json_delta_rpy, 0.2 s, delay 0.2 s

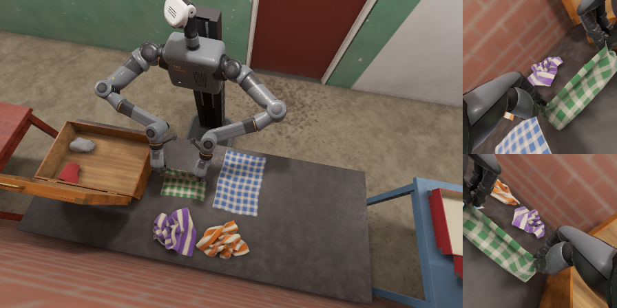R 584 -41 902, 11 2 -99, 97 20 11, 0, tips 17 39 123, 24 51 125, 6 50 125, -13 47 121. L 576 153 899, 10 0 -99, -99 13 -10, 0, tips 14 -41 124, 24 -51 125, 6 -52 125, -13 -48 121. Base. Camera 876 366 1999, -39 -7 -92, -23 97 3

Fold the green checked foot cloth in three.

{"right": {"position": {"x": -12.9, "y": -0.3, "z": -14.2}, "rotation": {"roll": 0.2, "pitch": -1.1, "yaw": 0.1}}, "left": {"position": {"x": -13.8, "y": -0.5, "z": -13.5}, "rotation": {"roll": 0.1, "pitch": -1.2, "yaw": 0.1}}}
